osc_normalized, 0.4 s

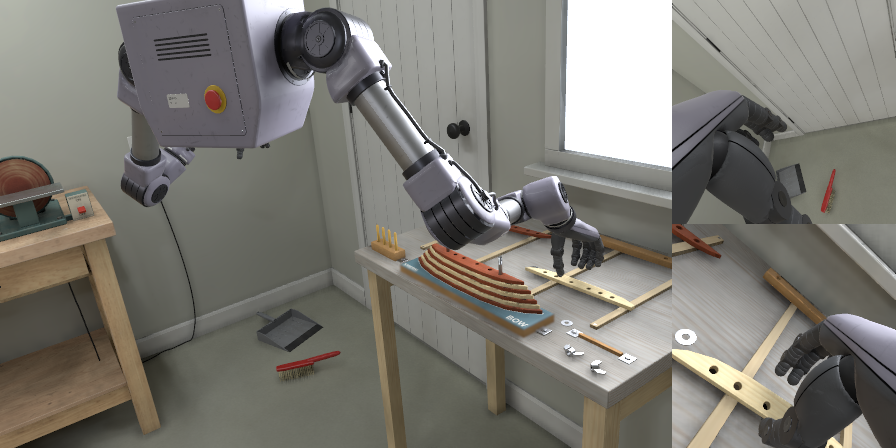R 402 -538 55, 0 1 -100, 90 -43 -1, 44, tips 15 17 124, 23 76 125, 5 76 125, -13 77 122, -34 76 109. L 460 353 294, 1 0 -100, -100 1 -1, 96, tips 15 12 123, 26 -105 124, 5 -106 125, -16 -106 122, -39 -100 104. Base. Camera -806 -722 661, 78 51 -36, 50 -86 -13

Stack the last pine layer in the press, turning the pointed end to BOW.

[0.018, -0.039, -0.194, -0.002, -0.001, 0.004, 0.09, 0.000, 0.000, 0.000, 0.000, 0.000, 0.000, 0.000, 0.000, 0.000, 0.000, 0.000, 0.000, 0.000, 0.000, 0.000, 0.000, 0.000, 0.000, 0.000, 0.000, 0.000, -1.00, 0.000, 0.000, 0.000, 0.000, 0.000, 0.000, 0.000, 0.000, 0.000, 0.000, 0.000, 0.000, 0.000, 0.000, 0.000, 0.000, 0.000, 0.000]
